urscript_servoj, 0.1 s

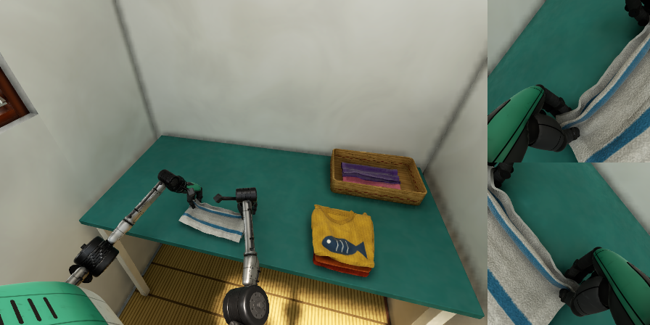R joints 96 9 -42 44 44 -80 2, 762 -119 835, -14 -4 -99, 94 31 -14, 4, tips 16 40 123, 21 59 125, 4 59 125, -13 53 122, -27 55 109. L joints 96 8 -40 42 42 -80 3, 764 111 835, -13 4 -99, -94 30 14, 5, tips 17 -38 125, 21 -58 126, 4 -56 126, -13 -51 122, -27 -53 109. Torso joints 106. Base. Camera 146 -350 1651, 74 26 -62, 31 -95 -4
servoj([1.6706, 0.1641, -0.7302, 0.7594, 0.7755, -1.3938, 0.0425]) # right
rq_move(244) # right
set_thumb([0.016, 0.040, 0.123]) # right
set_index([0.021, 0.059, 0.125]) # right
set_middle([0.004, 0.059, 0.125]) # right
set_ring([-0.013, 0.053, 0.122]) # right
set_little([-0.027, 0.055, 0.109]) # right
servoj([1.6718, 0.1348, -0.7061, 0.7380, 0.7408, -1.3898, 0.0458]) # left
rq_move(242) # left
set_thumb([0.017, -0.038, 0.125]) # left
set_index([0.021, -0.058, 0.126]) # left
set_middle([0.004, -0.056, 0.126]) # left
set_ring([-0.013, -0.051, 0.122]) # left
set_little([-0.027, -0.053, 0.109]) # left
set_torso([0.106])
set_base([0.000, 0.000, 0.0000])

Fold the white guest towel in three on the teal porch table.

servoj([1.6545, 0.1735, -0.7237, 0.7773, 0.7717, -1.3595, 0.0435]) # right
rq_move(255) # right
set_thumb([0.017, 0.058, 0.115]) # right
set_index([0.020, 0.046, 0.120]) # right
set_middle([0.004, 0.054, 0.123]) # right
set_ring([-0.013, 0.054, 0.122]) # right
servoj([1.6628, 0.1375, -0.7036, 0.7414, 0.7330, -1.3543, 0.0428]) # left
rq_move(255) # left
set_thumb([0.016, -0.049, 0.121]) # left
set_index([0.020, -0.051, 0.123]) # left
set_middle([0.004, -0.052, 0.124]) # left
set_ring([-0.013, -0.050, 0.122]) # left
set_little([-0.027, -0.052, 0.109]) # left
